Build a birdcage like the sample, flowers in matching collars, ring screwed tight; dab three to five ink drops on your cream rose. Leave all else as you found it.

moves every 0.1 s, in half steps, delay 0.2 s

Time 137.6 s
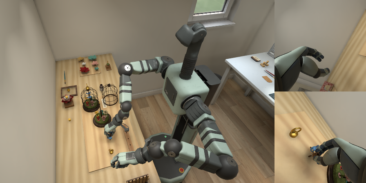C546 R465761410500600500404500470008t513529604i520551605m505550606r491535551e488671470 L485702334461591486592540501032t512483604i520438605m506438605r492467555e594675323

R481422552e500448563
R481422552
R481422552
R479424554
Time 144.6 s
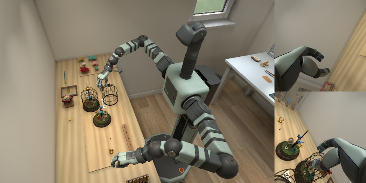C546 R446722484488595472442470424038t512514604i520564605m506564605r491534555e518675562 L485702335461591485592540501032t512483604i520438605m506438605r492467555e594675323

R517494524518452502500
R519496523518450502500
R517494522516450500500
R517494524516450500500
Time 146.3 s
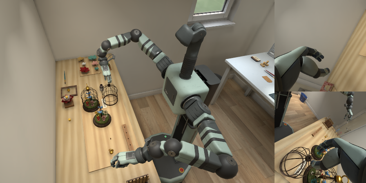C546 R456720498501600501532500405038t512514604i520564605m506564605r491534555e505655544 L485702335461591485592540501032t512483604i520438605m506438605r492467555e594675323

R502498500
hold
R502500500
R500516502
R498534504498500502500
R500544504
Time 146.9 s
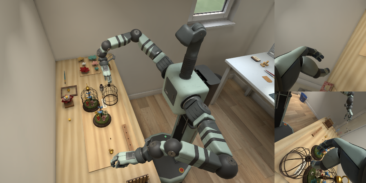C546 R456720498500600501532500405038t512514604i520564605m506564605r491534555e505655544 L485702335461591485592540501032t512483604i520438605m506438605r492467555e594675323

R501546504
R502536502
R502520500
R504508500
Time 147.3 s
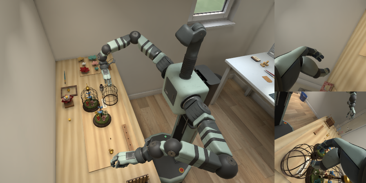C546 R455730498500600500532500405038t512514604i520564605m506564605r491534555e503659545 L485702335461591485592540500032t512483604i520438605m506438605r492467555e594675323

R504502500
hold
Rt500502500i500498500m500498500
Rt500505500i500495500m500495500
Ri500495500m500495500
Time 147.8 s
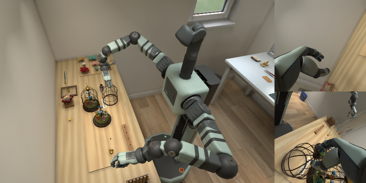C546 R455732498500600500532500405038t512514604i520564605m506564605r491534555e503660545 L485702335461591485592540500032t512483604i520438605m506438605r492467555e594675323

Rt500504500i500495500m500495500
Rt500504500i500495500m500495500
Ri500495500m500495500
Rt500504500i500495500m500494500
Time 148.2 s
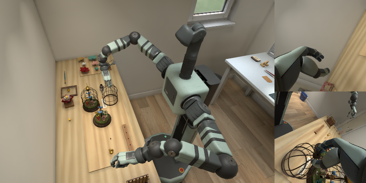C546 R455732498500600500532500405028t513519604i520559605m506559605r491534555e503660545 L485702335461591485592540501032t512483604i520438605m506438605r492467555e594675323

Rt500504500i500495500m500494500
Rt500504500i500495500m500494499
Rt500499500i500495500m500493499
Rm500496500
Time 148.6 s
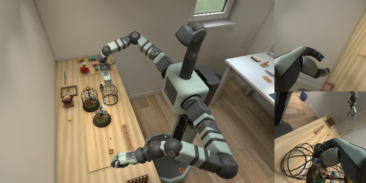C546 R455731498500600500532500405018t513522604i520553605m506554606r491534555e503660545 L485702335461591485592540501032t512483604i520438605m506438605r492467555e594675323

Rt501508498i499497499m499497498
Rt501517496i499496498m499496497r500500498
Rt502522493i499494497m499494496
Rt501517496i499495498m500494498r500500498
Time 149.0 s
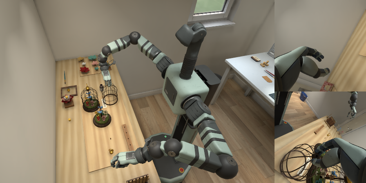C546 R455731498500600500532500405017t513520605i520549606m506550606r491534555e503660545 L485702335461591486592540501032t512483604i520438605m506438605r492467555e594675323

R502496500t501516495i499493497m500492497r500500498
R502490500t500512497i499495498m500494498r500500498
R502482500r500500498
R502474500r500500498
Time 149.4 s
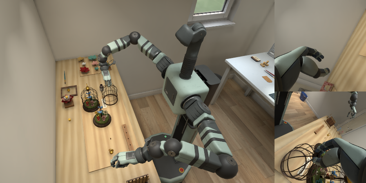C546 R455731498500600500532500405014t513524604i520550605m505551605r491534553e503660545 L485702335461591485592540500032t512483604i520438605m506438605r492467555e594675323

R502472500r500501498
R504476500t501513496r500501498
R502484500t501514496i498494498m500493497r500501498
Rt502516495i498493498m499492497r500501498
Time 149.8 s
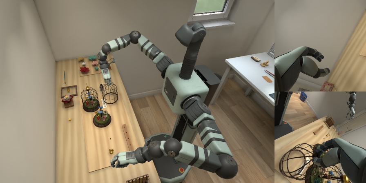C546 R455727498500600500532500405014t512524604i520550605m505551605r491535550e504658545 L485702335461591485592540500032t512483604i520438605m506438605r492467555e594675323

R502498500m499491496
Ri499492497r500501499
R504496499500502500500t501516495
R505482493500508500500
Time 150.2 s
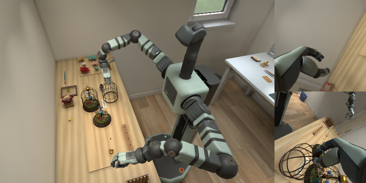C546 R455725498500600500532500405014t512524604i519550605m505551605r491536548e504657544 L485702335461591485592540501032t512483604i520438605m506438605r492467555e594675323

R508466483500518502500e512508518
R512444467500532502500
R512426455500542502500
R504416448500548502500
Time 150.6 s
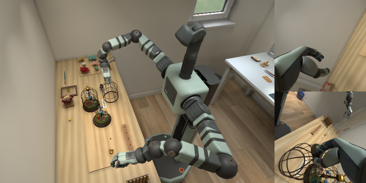C546 R455722496499600500525500403014t512524604i520549605m505551605r491537547e506658547 L485702335461591485592540500032t512483604i520438605m506438605r492467555e594675323

R499416443500548502500
R495418441498548504500
R491420440498548504500
R487418444500548502500
